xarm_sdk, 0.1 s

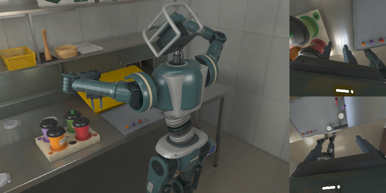R 401 -338 435, 0 0 -100, 0 -100 0, 110. L 475 220 172, 1 1 -100, -44 -90 -1, 36. Base. Camera -814 840 902, 72 -55 -43, -61 -79 -2
right.set_servo_cartesian([401.0, -337.9, 434.6, -180.0, 0.0, 0.0])
right.set_gripper_position(850)
left.set_servo_cartesian([475.0, 219.7, 171.6, -179.6, -0.2, -26.3])
left.set_gripper_position(277)
base.move(0.0, 0.0, 0.0)

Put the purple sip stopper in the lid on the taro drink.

right.set_servo_cartesian([400.8, -338.1, 434.2, -180.0, 0.0, 0.0])
left.set_servo_cartesian([452.1, 176.3, 152.6, -180.1, -0.1, -24.8])
base.move(0.1, -0.1, 0.0)
